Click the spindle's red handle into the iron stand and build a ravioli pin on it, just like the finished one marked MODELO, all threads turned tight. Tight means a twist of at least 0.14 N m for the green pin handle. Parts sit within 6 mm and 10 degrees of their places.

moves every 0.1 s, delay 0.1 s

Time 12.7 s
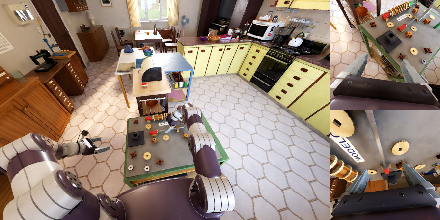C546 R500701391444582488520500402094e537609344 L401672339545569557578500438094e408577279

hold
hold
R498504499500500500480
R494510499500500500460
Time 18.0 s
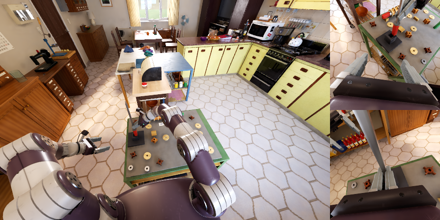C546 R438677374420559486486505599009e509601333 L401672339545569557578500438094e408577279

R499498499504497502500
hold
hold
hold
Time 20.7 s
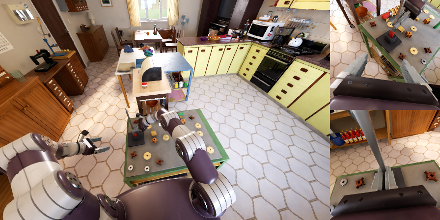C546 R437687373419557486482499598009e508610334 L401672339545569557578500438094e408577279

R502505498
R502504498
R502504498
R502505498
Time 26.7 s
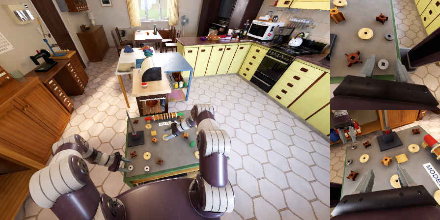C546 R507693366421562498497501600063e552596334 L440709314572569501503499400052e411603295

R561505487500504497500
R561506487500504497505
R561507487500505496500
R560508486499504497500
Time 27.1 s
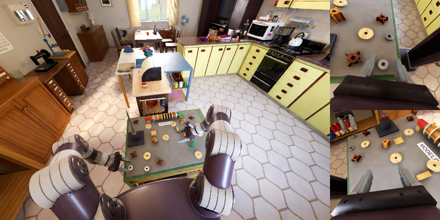C546 R532695362423564504505500600072e568596329 L440709315572569502503499400052e411603295

R560510486499503497500
R560513486500503497500
R559515486500503497500
R558517485500503498500
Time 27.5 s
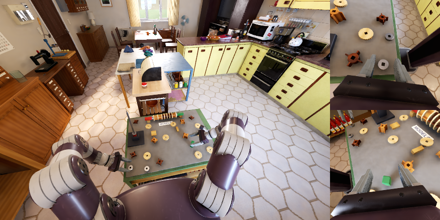C546 R557700356426567508510500599072e584602323 L440709315572569502503499400052e411603295

R557518486500503498500
R555518486500502498500
R549517487500502498500
R540514489500502498500
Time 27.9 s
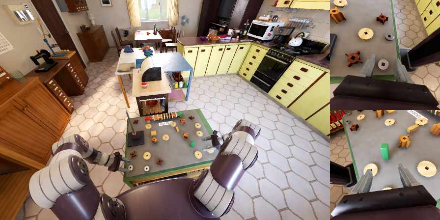C546 R580707351427568510514500599072e596612316 L440709315572569502503499400052e411603295

R528509492
R519506495500501498500
R509503498
hold
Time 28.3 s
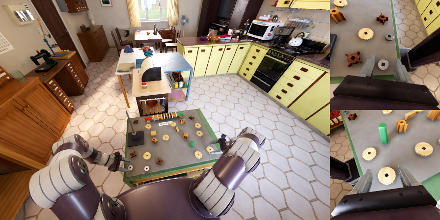C546 R591711348428569512516499599072e600617313 L440709315572569502503499400052e411603295

R500499499
hold
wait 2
R499499500
R498499500 L499500500
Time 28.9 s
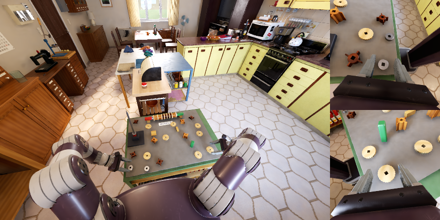C546 R592711348429569512516499599072e600617313 L440709315572569502503499400052e411603295

hold
hold
hold
L501504499
L502508500
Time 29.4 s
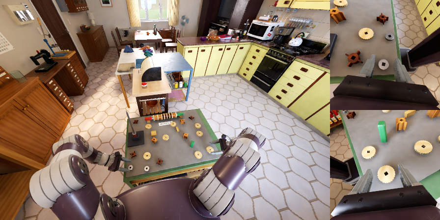C546 R591711348429569512516499599072e600617313 L440709315572569502503499400052e411604295

L502513500
L502515500
L502512500
L501507499
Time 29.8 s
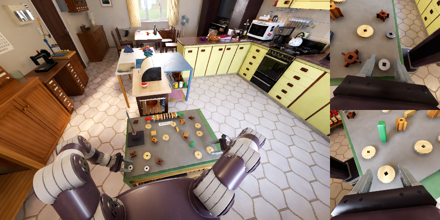C546 R591711348429569512516499599072e600617313 L441715315572569501503499400052e411609297

L499503499501500501500
L499500499
hold
L500499499500500500477
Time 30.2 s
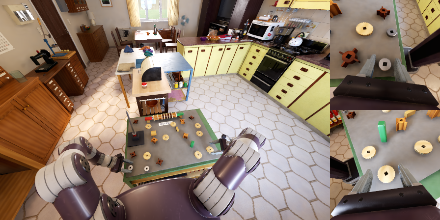C546 R591711348429569512516499599072e600617313 L441716315571570502503500400052e411610297

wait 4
L499500499500500500493
L499500499500500500504
hold
hold
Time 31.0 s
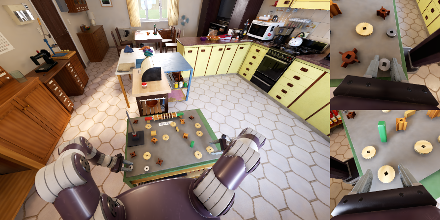C546 R591711348429569512516499599072e600617313 L441716315572570502503500400035e411610297

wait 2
L499495499
L499489500
L499479503
L499471507500499499500
L497462514
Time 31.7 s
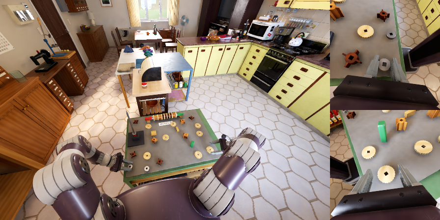C546 R591711348429569512516499599072e600617313 L441710316571570502503500400035e412603296

L495456520500498499500
L494453525500497500500
L493452528500497499500
L493450531500497499500
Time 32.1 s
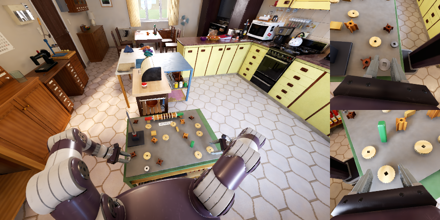C546 R591711348429569512516499599072e600617313 L439691326571570505507500400035e415588295

L493450532500497499500
L493450532500496499500
L492450532500496499500
L492450532500496499500
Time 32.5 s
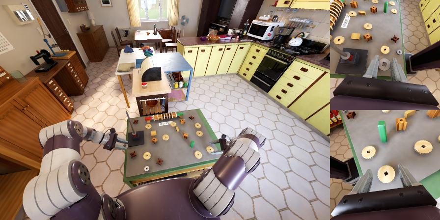C546 R591711348429569512516499599072e600617313 L436670339571570508512499401035e419578295

L492450532501497499500
L492451531501497499500
L492451532500496499500
L493451532500496499500
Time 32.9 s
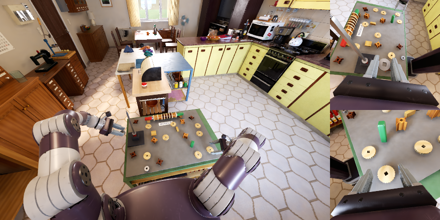C546 R591711348429569512516499599072e600617313 L433650353571570511516500401035e420572296

L493452531501496500500
L493459526501497500500
L494466521500497499500
L496476515
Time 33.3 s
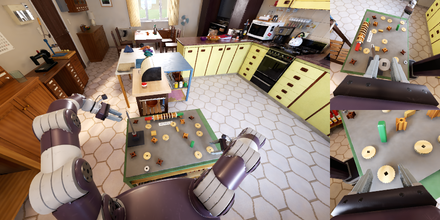C546 R591711348429569512516499599072e600617313 L431631365570570515521500402035e420571299

L497483510
L498491505501499500500
hold
hold
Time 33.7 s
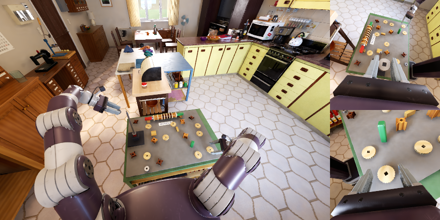C546 R591711348429569512516499599072e600617313 L430625369570570516523500403035e420571300

hold
hold
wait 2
R498502499 L503499501
R496505500 L508499503
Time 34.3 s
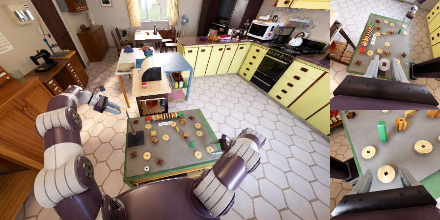C546 R591711348429569512516499599072e600618313 L430625369570570516523500403035e420571300

R495508500499499500500 L515500507
R495509500 L519501510
R497508500500500499500 L518503510
R499505499500500499478 L514504507500500499500
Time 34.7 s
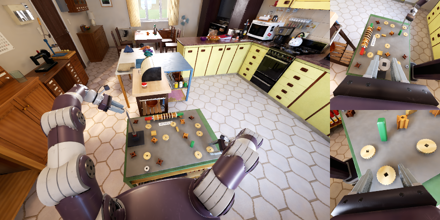C546 R589715349429569511515500599072e599621314 L437626373570570516522499403035e423572302

L508506503
L502507500
L500506499
L499504499
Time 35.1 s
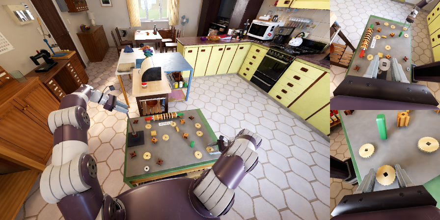C546 R589716348429570510515500599056e599621314 L440629375571569516522499403035e424573303

R500499499501500500493 L499502499
hold
R499499499500500500504
hold
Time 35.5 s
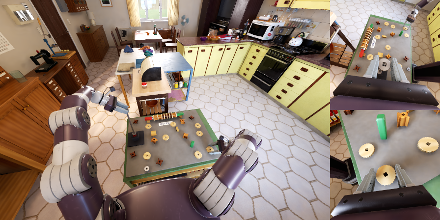C546 R590716348429569511515500599056e599621314 L440630375571569516523499403035e424573303

hold
hold
hold
R499494499 L499502498
R498488499 L499506499
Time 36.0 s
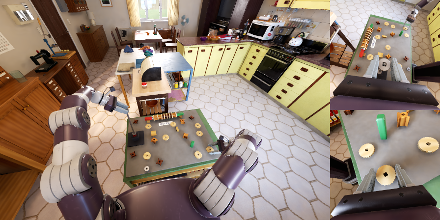C546 R589716348429570511515500599056e599621314 L440630375571569516522499403035e424573303

R492481500 L499515499
R485475501 L499524498
R475470503 L499534498
R466467504500501501500 L499541498
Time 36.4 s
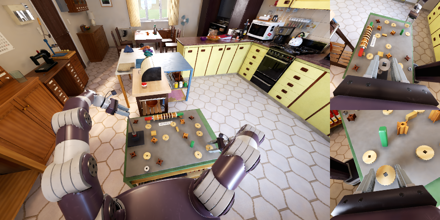C546 R584706349429570511515500599056e596609315 L440640375571569516523499403035e423577305

R456466505 L499546498
R450467505 L499547498
R447468506 L499547498
R446468506500501501500 L500547498
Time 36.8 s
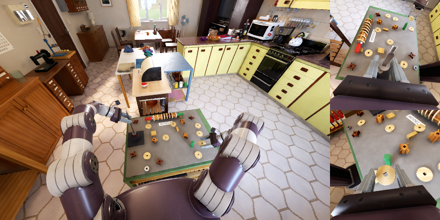C546 R564693352430570512516500599056e584592318 L441660375571569516523499403035e422588309

R446468506 L500547499
R446468506 L500548499
R447469506500500501500 L499546499
R446469506500501501500 L500544499
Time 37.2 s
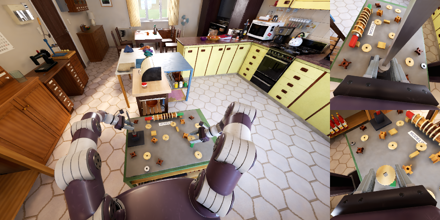C546 R542680355430570512518500598056e569578319 L441680375571569516523499403035e420601313

R446469506 L500537498
R446468506 L500528498
R447468506 L500517499
R447469506501501501500 L500508499500500501517
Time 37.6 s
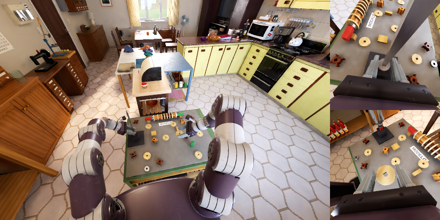C546 R520668358430570513519500598056e553567315 L441693375571569516523499403035e420611314

R447469507
R447468507500501501500
R447468507
R447468507500501501500 L499499499
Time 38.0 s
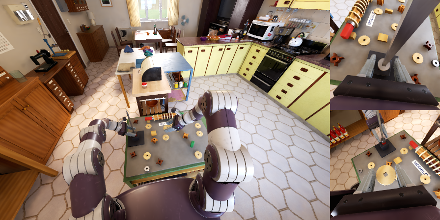C546 R497655361431571514520500598056e540560310 L441694375570569516523499403052e420612315

R447468507 L495498498
R446468507501501501500 L490496496
R446468507 L482494494500499500500
R446468507 L474491491500497500500
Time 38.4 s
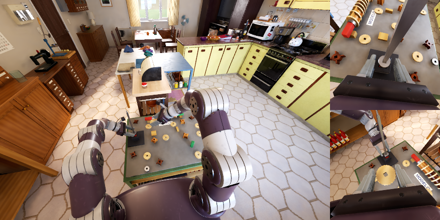C546 R475643364431570515521500598056e530555306 L436693374570569516523499403052e418611313

R447469507500501501500 L466487486500494500500
R448469507 L461484482500491500500
R455472505 L463484480500489500500
R463477504501501501500 L469485481500489500500
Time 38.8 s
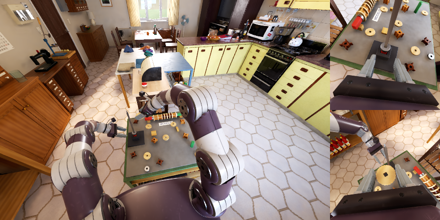C546 R454631367431570515522500598056e522554305 L421687367568569525535500406052e410604307

R474483503 L478489485500491500500
R484488503 L486492490500493500500
R493493502 L494495495
hold
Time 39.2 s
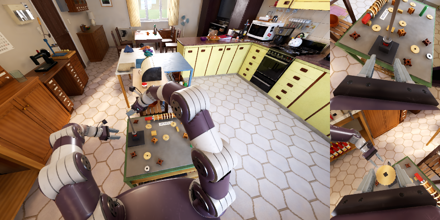C546 R446626369430570517523500597056e519555305 L414684363565569533545500411052e407599302

R501499499
hold
L501499499
hold
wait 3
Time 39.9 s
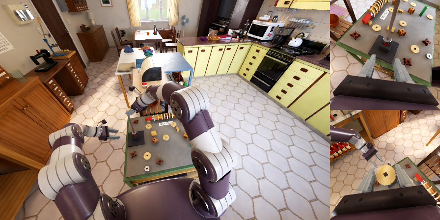C546 R446626368430570517523500597056e518555305 L414684363565569532545500411052e407599302

R503499499 L503498499
hold
hold
hold
hold
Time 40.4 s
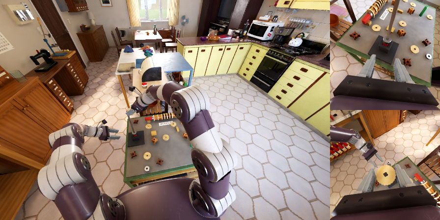C546 R446626368430570517523500597056e519555305 L414684363565569532545500411052e407598302

R498500502
R493500505
R486500509 L501499500
R481500511
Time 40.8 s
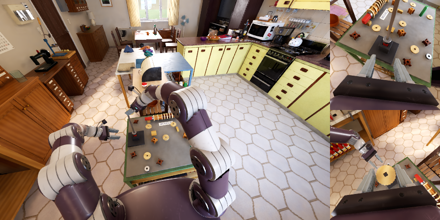C546 R443626371430570516523500597056e516557307 L414684363565569532545500411052e407598302

R482502511
R486503509
R493506504
R498507501
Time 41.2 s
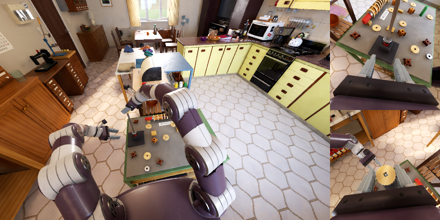C546 R436629375430570516523500597056e512561311 L414684363565569532545500411052e407598302

R501506499
R501504499
hold
hold
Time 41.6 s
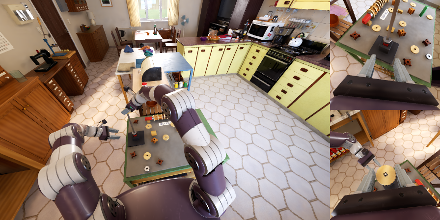C546 R436631375430570517523500597056e512562312 L414684363565569532545500411052e407598302

R502499499
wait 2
R501502499
R501507499
R501517498
